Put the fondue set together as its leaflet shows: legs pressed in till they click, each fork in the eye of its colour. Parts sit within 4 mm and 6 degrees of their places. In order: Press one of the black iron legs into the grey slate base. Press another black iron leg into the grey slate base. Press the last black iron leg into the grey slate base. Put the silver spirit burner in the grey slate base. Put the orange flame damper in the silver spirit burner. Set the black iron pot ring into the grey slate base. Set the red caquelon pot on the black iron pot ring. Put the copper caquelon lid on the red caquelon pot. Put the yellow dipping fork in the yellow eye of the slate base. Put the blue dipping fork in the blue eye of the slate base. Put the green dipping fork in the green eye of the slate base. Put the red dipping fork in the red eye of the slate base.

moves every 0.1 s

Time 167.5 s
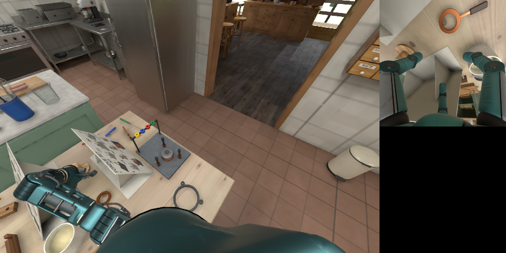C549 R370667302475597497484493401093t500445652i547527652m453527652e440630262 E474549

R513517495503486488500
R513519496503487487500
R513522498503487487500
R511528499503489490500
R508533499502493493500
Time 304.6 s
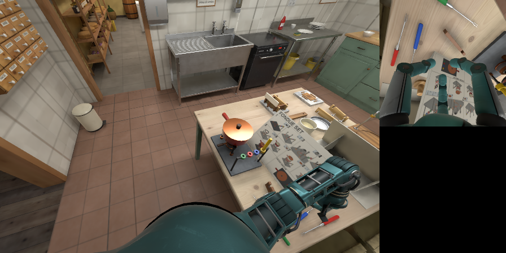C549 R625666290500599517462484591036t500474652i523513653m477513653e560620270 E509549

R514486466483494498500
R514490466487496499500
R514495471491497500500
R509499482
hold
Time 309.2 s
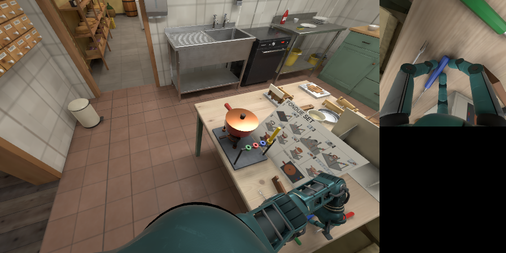C549 R631686276500600500456500590025t500479652i518511652m481511652e564616268 E509549

Rt500518491i476486486m524486486
Rt500524487i471483480m529484480
Ri477487483m523487483
Ri481489485m519489485
hold
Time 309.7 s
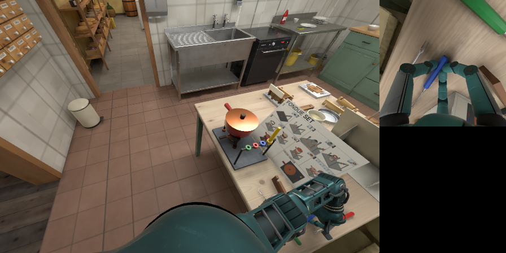C549 R631687276500600500456500590008t500479652i507504647m493504647e564616268 E509549

Rm518490486
hold
R500499500
R500491500
R500479500
R501466502502501499500
R503457504504502498500
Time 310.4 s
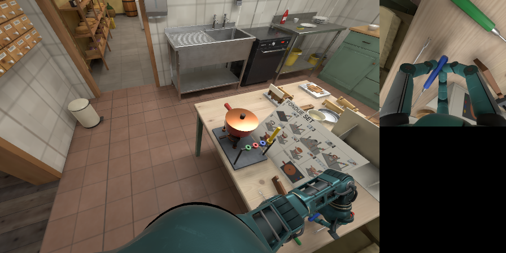C549 R631676277501600502457499590008t500479652i507504647m493504647e562618267 E509549

R508453509508505497500
R512453514512507495500
R514460517515509494500
R514467518516510494500
R514472518517510495500
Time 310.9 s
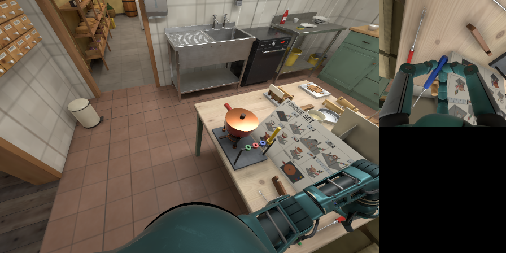C549 R638655285513596524470481593008t500479652i507504647m493504647e565614266 E509549

R514475518517510496500
R514476517516510496500
R514477517516510496500
R513477516517510496500
R512477515517510497500
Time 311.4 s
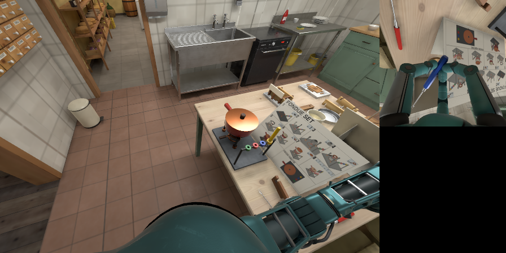C549 R646642295526584548484455588008t500479652i507504647m493504647e569610264 E509549

R511476515517509498500
R511474515518509499500
R511473513518510499500
R510473512517510500500
R509471512517509500500
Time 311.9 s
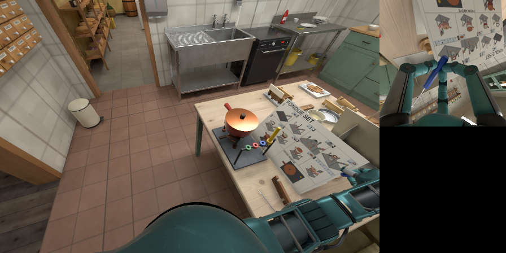C549 R652628303538565566498430571008t500479652i507504647m493504647e572607262 E509549

R508470512518509501500
R506470510518509502500
R506469510517509503500
R505468509517509504500
R504469509518508504500
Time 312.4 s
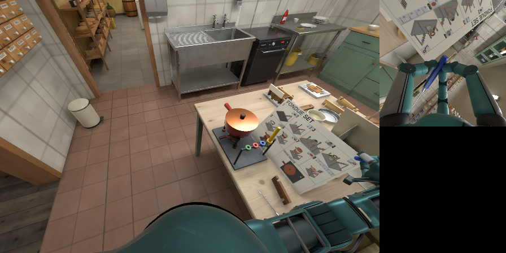C549 R656611308548545576512411545008t500479652i507504647m493504647e574603260 E509549

R502468508518507505500
R501467507518507506500
R500467506517507507500
R499469506517506507500
R497468506517505507500
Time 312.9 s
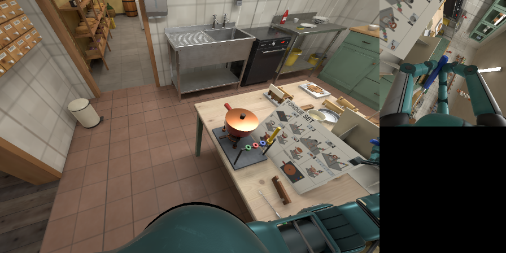C549 R656594312554525580526404513008t500479652i507504647m493504647e576600258 E509549

R496470505516505508500
R497481503510503505500
hold
hold
hold
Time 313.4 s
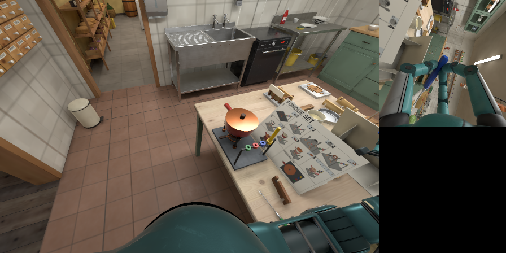C549 R655587313555519581532405500008t500479652i507504647m493504647e577599257 E509549

hold
R496488503507501505500
R492475505513503509500
R490470506515503511500
R488472507515502511500
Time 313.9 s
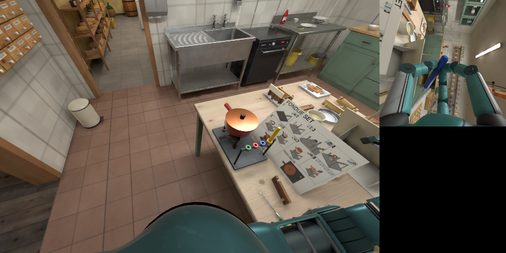C549 R652577315556512582544412483008t500479652i507504647m493504647e578598256 E509549

R486474507515501512500
R484475508515500513500
R481478509514500513500
R479481510514499513500
R476484511513498514500
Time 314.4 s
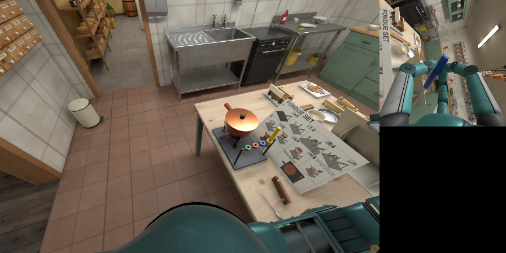C549 R643565320555504583562432462008t500479652i507504647m493504647e577598257 E509549

R474488512512496514500
R472492513512495514500
R470496512511495515500
R467500512510494516500
R465502513509493515500
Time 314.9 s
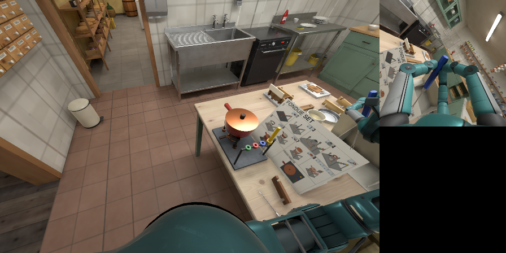C549 R627563327547501588581460457008t500479652i507504647m493504647e574605259 E509549

R462504514508491515500
R459505514508491515500
R456507517507490515500
R453507520505489515500
R452507524504489513500
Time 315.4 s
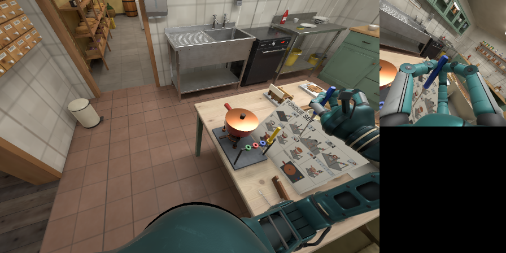C549 R603566336531501595595489469008t500479652i507504647m493504647e566615263 E509549

R453509527503491511500
R460519528502493508500
R470528524501495505500
R483530514
R494524505
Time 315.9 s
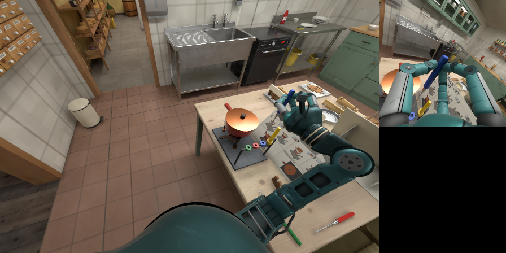C549 R587577347522502597597500478008t500479652i507504647m493504647e554626268 E509549

R500516500500499500500
R501510499
R500505500
hold
hold
